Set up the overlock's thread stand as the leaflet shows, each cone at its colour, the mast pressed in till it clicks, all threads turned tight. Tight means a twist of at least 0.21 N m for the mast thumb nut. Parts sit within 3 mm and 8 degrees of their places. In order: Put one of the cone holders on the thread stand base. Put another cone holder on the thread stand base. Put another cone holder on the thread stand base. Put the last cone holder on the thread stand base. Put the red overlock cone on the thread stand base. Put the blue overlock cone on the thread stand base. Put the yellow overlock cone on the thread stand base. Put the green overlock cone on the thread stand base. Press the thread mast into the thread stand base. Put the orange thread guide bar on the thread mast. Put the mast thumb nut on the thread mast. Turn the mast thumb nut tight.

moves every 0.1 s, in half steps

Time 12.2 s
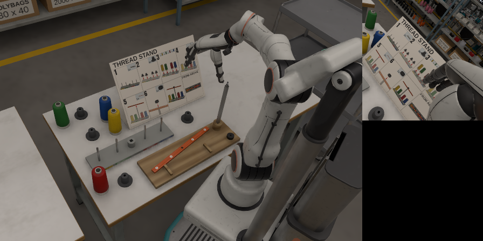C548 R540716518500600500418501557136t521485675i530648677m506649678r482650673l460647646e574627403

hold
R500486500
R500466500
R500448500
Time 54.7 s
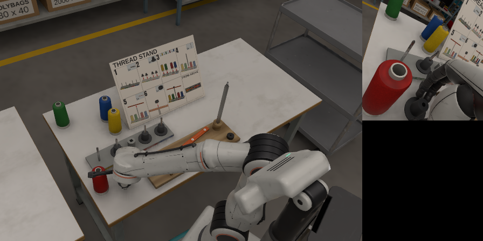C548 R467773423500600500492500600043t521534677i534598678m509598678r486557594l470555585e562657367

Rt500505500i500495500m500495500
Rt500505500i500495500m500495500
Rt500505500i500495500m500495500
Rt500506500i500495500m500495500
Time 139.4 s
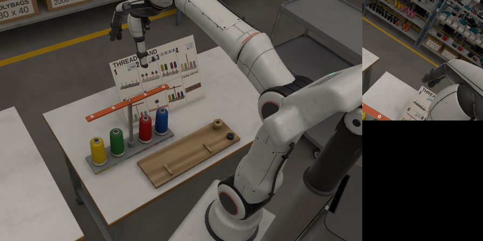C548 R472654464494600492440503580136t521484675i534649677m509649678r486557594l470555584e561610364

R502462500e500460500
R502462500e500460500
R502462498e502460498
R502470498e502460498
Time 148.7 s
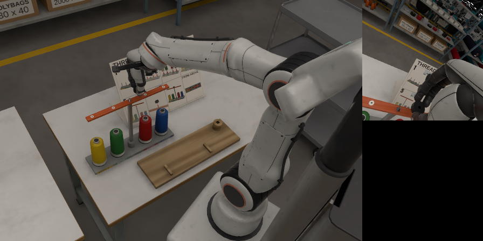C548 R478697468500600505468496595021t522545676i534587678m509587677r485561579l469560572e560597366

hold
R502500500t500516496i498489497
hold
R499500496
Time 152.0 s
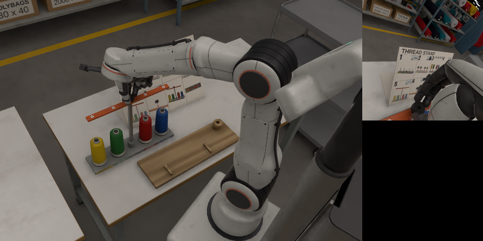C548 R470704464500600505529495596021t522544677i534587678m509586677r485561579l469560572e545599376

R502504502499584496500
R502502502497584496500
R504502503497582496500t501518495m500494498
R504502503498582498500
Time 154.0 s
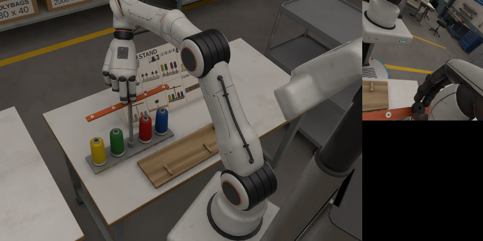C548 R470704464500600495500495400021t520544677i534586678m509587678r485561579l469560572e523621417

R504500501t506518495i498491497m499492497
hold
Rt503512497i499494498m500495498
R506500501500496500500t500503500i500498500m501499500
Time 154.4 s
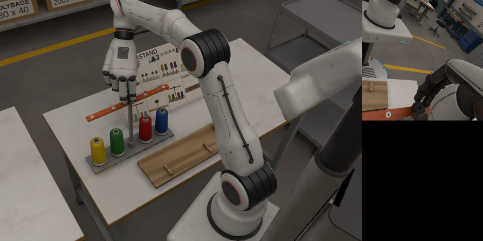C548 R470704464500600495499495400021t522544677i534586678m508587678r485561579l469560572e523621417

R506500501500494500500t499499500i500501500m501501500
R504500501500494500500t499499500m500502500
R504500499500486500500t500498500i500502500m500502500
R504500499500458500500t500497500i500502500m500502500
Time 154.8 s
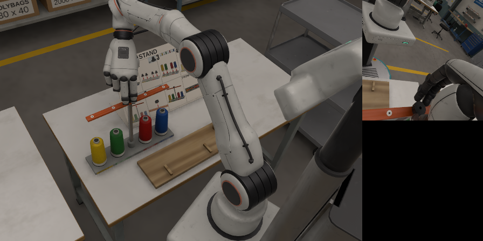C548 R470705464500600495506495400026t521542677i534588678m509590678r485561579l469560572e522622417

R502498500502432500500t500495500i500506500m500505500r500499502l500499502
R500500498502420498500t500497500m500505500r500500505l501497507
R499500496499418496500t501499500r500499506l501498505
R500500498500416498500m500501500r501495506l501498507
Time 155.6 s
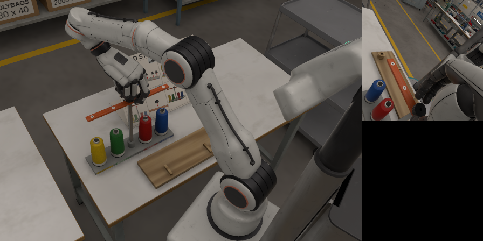C548 R470705464503600498596496473035t521538677i534594678m509595678r486557592l470555583e513620405

R502498498502410498500
R501498496502410500500
R501498496502410502500l501500500
R501496496502412502500t499501499
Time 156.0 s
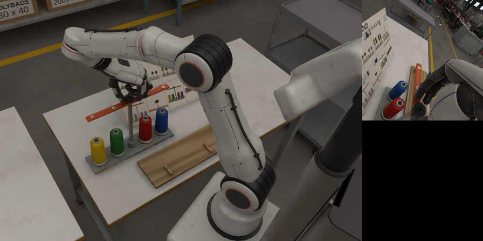C548 R470705464505600500594496532035t522538677i534594678m509595678r485557594l469555585e521609392

R501498496502410502500
R501498496502412502500
R501498496503412504500
R501496496503410504500
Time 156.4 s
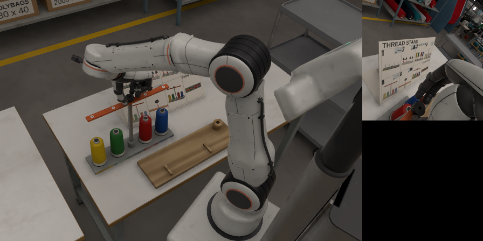C548 R470705465503600503545496589035t521538676i534594678m509595678r485557594l470555585e538600380

R503496496503412504500
R501496496503438504500
hold
R500498498501496504500
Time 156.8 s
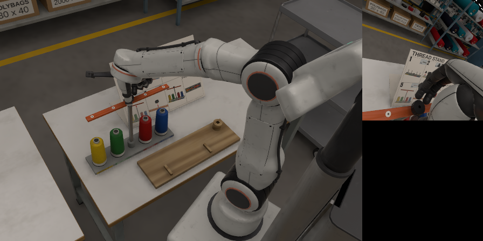C548 R470705464501600505501495600035t521538676i534594678m509595678r485557594l470555585e550598373

hold
R502498500
Ri500499500m500498500
R500498500500502500500t500504501i500495500m500494500
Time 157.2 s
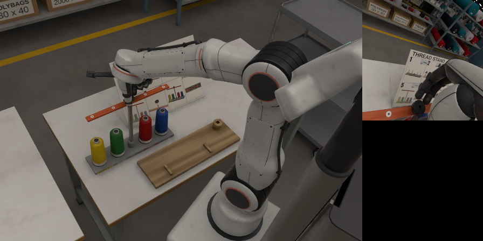C548 R470705464500600505501495600033t521539676i534593678m509593678r485557594l470555585e551598373

R500496500500504500500i500495500
R500496500500506500500t500504500i500494500m500494499
R500498500500506500500t500506500i500495500m500494500
R500498500500504500500t500501500i500499500m500498500
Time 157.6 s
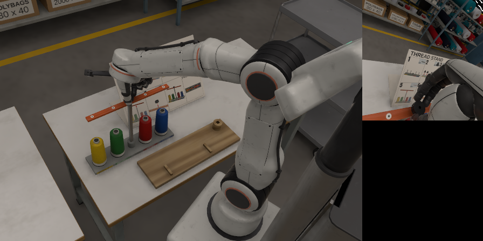C548 R470705464500600505505495600024t520542677i534588679m509587679r485557594l470555585e550598374

R502498500500504500500t501506498i499498499m500498499r500500499l500500499
R502500500500506500500t502513496i499495498m500495497r500500496l501500496
R502500500500508500500t502514496i499494498
R502498500500530500500i499493498m499494497r500500496l501501496
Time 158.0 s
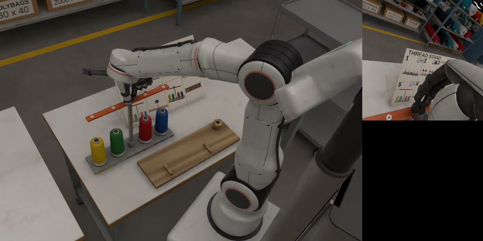C548 R470705464500600505509495599022t521544676i534587678m509587678r486557590l470556581e549598374

R502498502500564498500r500500496l501501496
R500498502500584498500t501514496m500493497r500501496
R500498502500588498500t502516496i498492498r500501496l500501497
R501498504498588498500t502518495m500493497r500501496l500501497
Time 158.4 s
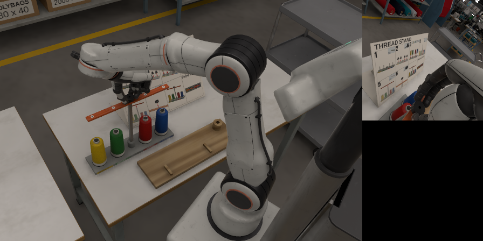C548 R470705464502600504568495573022t521543677i534587678m509586677r486558585l470557576e534602382

R503498504498588498500t502519495r500501496l500501497
R503498504497588496500r500501496l500501497
R503498504497588496500t503519495r500501497
R505498505498588498500
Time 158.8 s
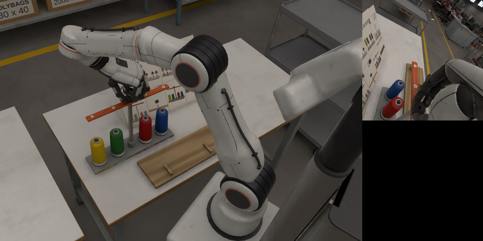C548 R470705464505600502597495522021t520544677i534587678m509586677r486559580l469558573e518612394

R507498505498588500500r499502499l500501499
R507498505498586500500
R507496505498588500500
R506496503498590500500
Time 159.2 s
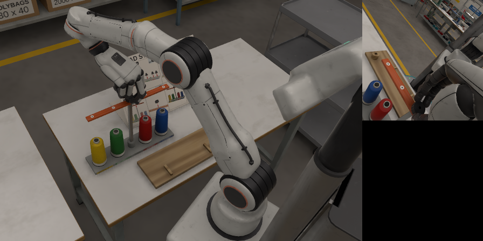C548 R469705464504600499590496457021t520543677i534586678m509586677r485560580l468559572e512622407

R506498503498588500500
R506498503498586500500
R506498503500584502500
R506498501500580502500
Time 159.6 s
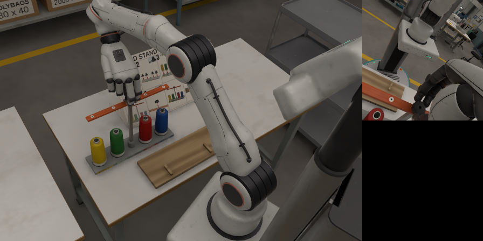C548 R469705464503600496545495411021t520544677i534587678m509587677r485560580l468560572e515626416

R506498501501580504500
R506498501499570504500
R506496501499538504500t504518495i499491497r500501499
R504496499501510504500
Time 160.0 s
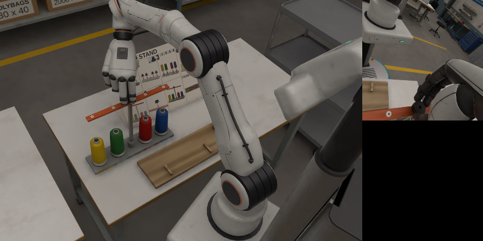C548 R470705464501600495500495400021t520544677i534587678m509587677r486561579l468560572e522622418

hold
hold
R504498501500498502500t503511497i499495498m500495498
R504498499500496500500t500502500i500499500m500499500
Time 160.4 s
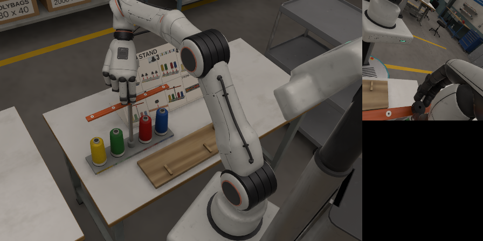C548 R470705464500600495500495400021t520544677i534587678m509587677r486561579l468560572e523621417

R504496499500494500500t500499500i500501500m500501500
R504498499500488500500t500499500i500501500m500501500
R504498499500462500500t500498500i500502500m500502500
R504498499500434500500t500498500i500503500m500502500
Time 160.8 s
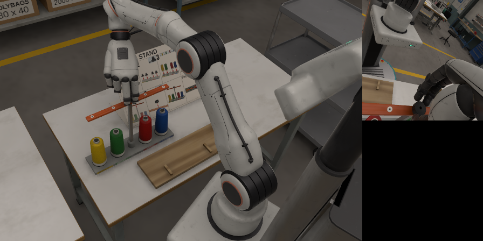C548 R470705464500600495522495402027t520541677i535589678m509590678r486561579l468560572e520623417

R502498498500420500500t501495500i500506500m500505500r500498503l501498503
R500500498500414498500t501497500i499505500m500506500r500498505l500498505
R500500498501412496500m500504500r500496507l501497508
R500500498501412496500t501500500m500501500r500498508
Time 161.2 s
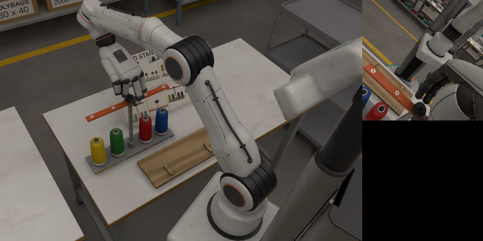C548 R470705464502600497576496435036t520538677i534595678m509596678r486557586l469556579e513625413

R501500496502412498500m500499500l501500504
R501498496502412498500r500501505l501500502
R501498496502410498500r500500503l501500502
R500498498502410500500r500500503l500500502
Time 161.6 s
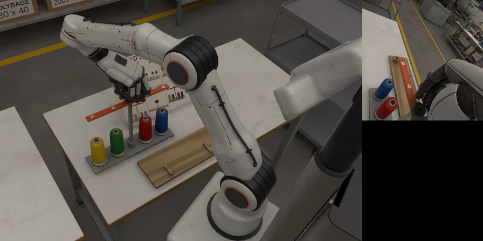C548 R470705464504600499600496498035t521538677i534595678m509595678r486557592l470556583e514617401

R500498498502412500500l500500502
R502496498502412500500
R501498496502412500500l501499501
R501498496502412502500
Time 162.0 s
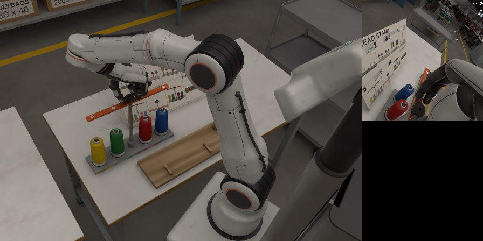C548 R470705465504600502579495561035t521538677i534595678m509595678r486557594l470555584e525607389

R501498496502412502500
R503496496500412502500
R503496496501410504500
R503496496503412504500
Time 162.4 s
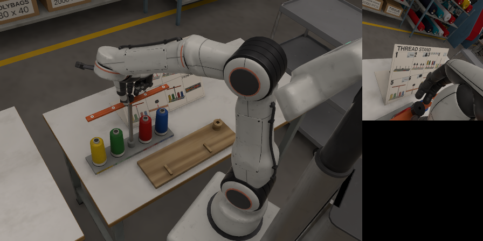C548 R470705464502600504523496597035t521538677i534595678m509595678r486557594l470555585e543599378

R501496496503440504500
R501498496503476504500
R500498498501496504500
hold
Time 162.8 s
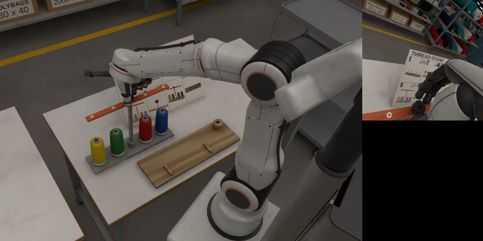C548 R470705464500600505503495600035t521538677i534595678m509595678r486557594l470555585e550598373

hold
R502500500500502500500t500502500i500498500m500499500
R502500500500504500500t500506500i500494500m500495500
R502498500500506500500m500495500
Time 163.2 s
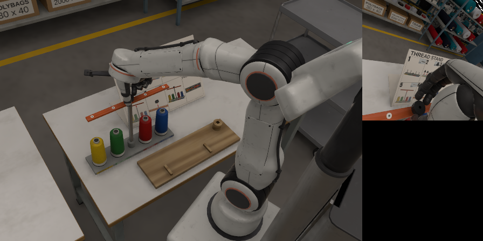C548 R470705464500600505506495600028t521542677i534591678m509591678r486557594l470555585e550598374

R502498500500506500500t500505500i500494500m500495500
R502500500500506500500t500500499i500497500m500495500
R502500500500506500500i500499500m500494500
R502500500500506500500t500506499i499496499m500498499
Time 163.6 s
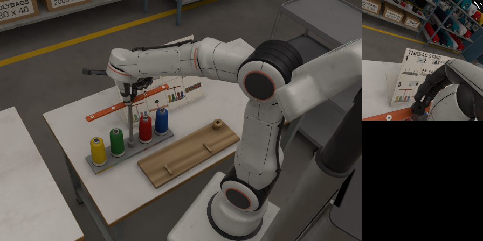C548 R470704464500600505510495599025t521541677i534589679m509587679r486557594l470555585e549598374

R502500500500510500500t501514498i499493498m500497498r500501496l500501497
R500500500500540500500t501516496i499492497m500496497r500500496l501501496
R500500502500572498500i499493498r500500496l501501496
R501500504500584498500t502515496i498492498m500495498r500500496l501501496
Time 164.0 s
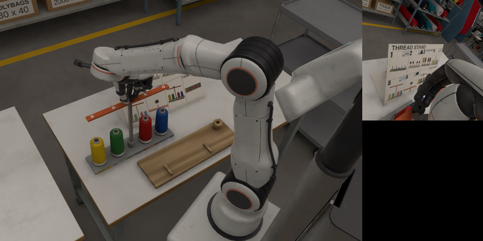C548 R470705464502600505546495588022t520544676i534587678m509587677r486557589l470556580e541600378

R503498504500586498500t503517496i498492498m500494498r500500496
R503498504498588498500t504519495i498491497m500493497r500501496l500501497
R503500504497588496500r500501496l500501497
R504498503497588496500r500501496l500501497
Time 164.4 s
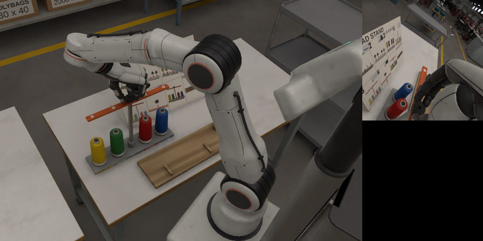C548 R470705464504600503588495548021t520544677i534586678m509586677r486558584l470558576e524607389

R504498503498588498500t505519495r500501496l500501497
R507498505498586498500
R507498505498586498500r499502498l500501498
R506498503500588500500
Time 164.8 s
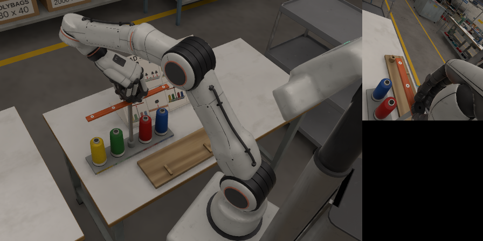C548 R469705464505600499597495475021t520544677i534586678m509586677r486560580l469559573e513618402

R506498503500588500500
R506498503498588500500
R508498503498586500500
R508498503498584502500
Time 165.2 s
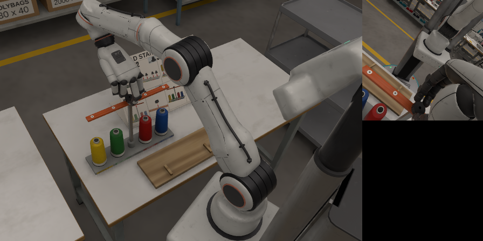C548 R469705464504600497561495421021t519544677i534586678m509587677r486560580l469559572e513625414

R506498501498582502500
R506498501498582502500t507519494r500501499
R506498501500580502500
R504496499500560502500
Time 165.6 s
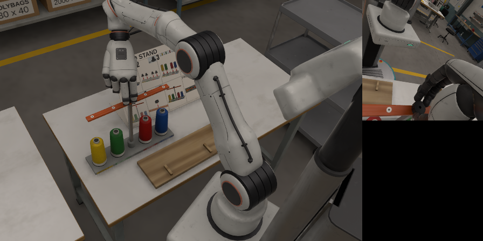C548 R470705464502600496512495401021t520545676i534587678m509587677r486561579l469559572e520623418

R504496499501528504500
hold
hold
R504498499500498502500t504513497i499493498m499495498
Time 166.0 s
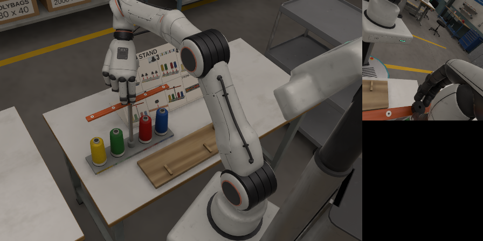C548 R470705464500600495500496400021t521545676i534587678m509587677r486561579l469559572e523621417

R504498499500496502500t501504499i500498499m500499499
R504498499500494500500t500499500i500501500m500501500
R504498499500488500500t500499500i500501500m501501500
R504498499500462500500t500499500i500502500m500502500
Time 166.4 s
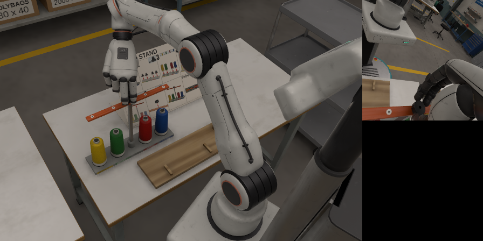C548 R470705464500600495509495401025t521542677i534589678m509589678r486561579l469559572e522622417

R504498499500432500500t500498500i500502500m500502500
R502498498500418498500t500495500i500506500m500504500r500499502l500499502
R502500498500416498500m500505500r500499505l501498505
R500500498502414498500t501498500i499503500r500498505l502496506
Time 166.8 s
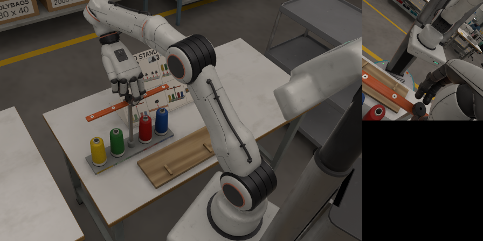C548 R470705464501600496564496423036t521538677i534595678m509594678r486559583l469558576e515625415

R500500498501412496500m500501500r500498508l501498507
R499498496501412496500r500500505
R501498496502412498500r500501505l500500505
R502498498502410498500r500500503
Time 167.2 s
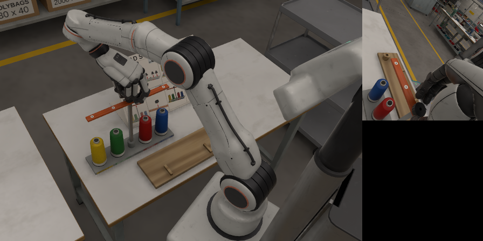C548 R470705464504600499598496481036t521538677i533595678m509595678r486559591l469556583e512620405

R502498498502412500500
R499498496502412500500r500499502l501500501
R501496496502412500500
R501496496502412502500
